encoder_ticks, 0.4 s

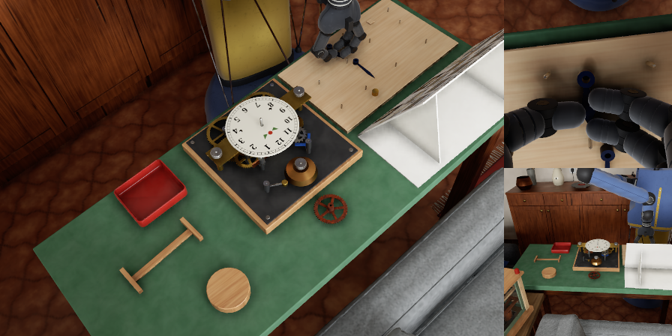R joints 114 16 -109 132 -66 9 107, 494 28 838, -1 0 -100, -12 99 1, 1, tips 0 -14 159, 15 10 160, -15 9 160. Torso joints 551. Camera 1396 -490 1929, -52 13 -84, 39 91 -10
3339,2233,804,3554,1301,2146,3264,1,0,-14,159,15,10,160,-15,9,160,551

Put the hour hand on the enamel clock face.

3368,2269,824,3558,1286,2189,3286,0,0,-11,157,15,7,159,-15,7,159,551
